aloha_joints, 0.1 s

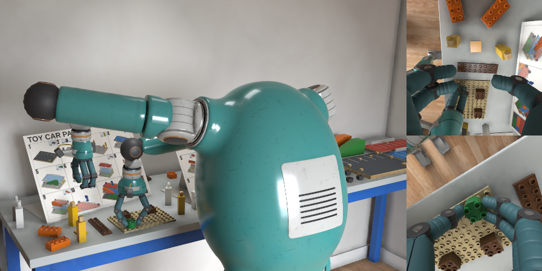R joints 90 -11 -75 56 69 -83 21, 351 230 33, -2 2 -100, 45 89 1, 22, tips 0 -20 145, 12 18 146, -12 20 146. L joints 78 95 -72 118 -87 74 44, 399 371 159, 1 1 -100, 100 4 1, 43, tips 0 30 129, 12 -30 130, -12 -29 131. Torso joints 456. Base. Camera -1074 862 714, 82 -51 -25, -53 -85 3
[1.355, 1.661, -1.259, 2.055, -1.515, 1.287, 0.766, 0.34, 0.000, 0.030, 0.129, 0.012, -0.030, 0.130, -0.012, -0.029, 0.131, 1.564, -0.192, -1.304, 0.981, 1.204, -1.451, 0.371, 0.18, 0.000, -0.020, 0.145, 0.012, 0.018, 0.146, -0.012, 0.020, 0.146, 0.456, 0.000, 0.000, 0.000]

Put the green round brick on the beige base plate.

[1.355, 1.660, -1.259, 2.052, -1.514, 1.287, 0.764, 0.34, 0.000, 0.030, 0.129, 0.012, -0.030, 0.130, -0.012, -0.030, 0.130, 1.552, -0.190, -1.313, 0.985, 1.191, -1.433, 0.374, 0.06, 0.000, 0.000, 0.136, 0.012, 0.003, 0.140, -0.012, 0.002, 0.140, 0.455, 0.000, 0.000, 0.000]
